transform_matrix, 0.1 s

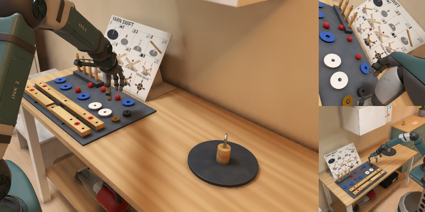R 527 408 120, 0 -1 -100, 76 65 0, 64, tips 15 8 124, 24 86 126, 6 86 125. Base. Camera 99 -555 655, 47 73 -49, 84 -54 1
matrix: -0.646 0.763 0.003 0.527 0.763 0.646 -0.006 0.408 -0.006 -0.001 -1.000 0.120; gripper: 0.064; thumb: 0.015 0.008 0.124; index: 0.024 0.086 0.126; middle: 0.006 0.086 0.125
base: 0.000 0.000 0.000

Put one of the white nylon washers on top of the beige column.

matrix: -0.685 0.729 -0.005 0.509 0.729 0.685 -0.001 0.441 0.002 -0.004 -1.000 0.092
